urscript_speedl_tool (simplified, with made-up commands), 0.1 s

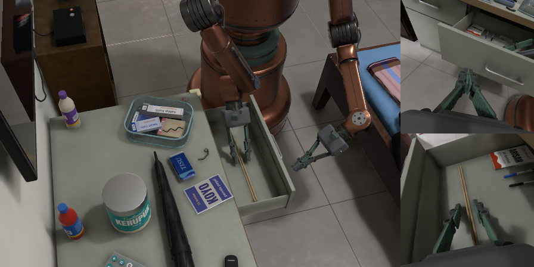R 158 1297 872, 17 74 -66, -97 0 -25, 35. L 354 1274 815, -75 57 -34, -41 0 91, 0. Camera 1700, 0 80 60, 100 0 0

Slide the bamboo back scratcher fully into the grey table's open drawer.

right: speedl(in_tool([0.155, -0.002, -0.158, 0.00, 0.00, 0.00]), a=5)
right: rq_move(191)
left: speedl(in_tool([0.008, 0.000, 0.008, 0.00, 0.00, 0.00]), a=5)
left: rq_move(255)
